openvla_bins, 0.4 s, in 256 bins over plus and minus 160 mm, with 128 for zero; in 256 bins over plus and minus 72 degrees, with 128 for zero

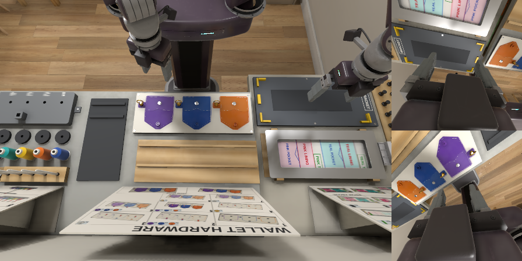R -112 -171 588, 0 32 95, -91 -39 13, 60. L 376 -97 563, 0 32 95, -100 -1 1, 94. Base. Camera 682, 0 -32 -95

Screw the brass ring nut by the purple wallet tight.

146 119 120 128 121 110 162 128 128 128 128 128 128 255 128 128 128
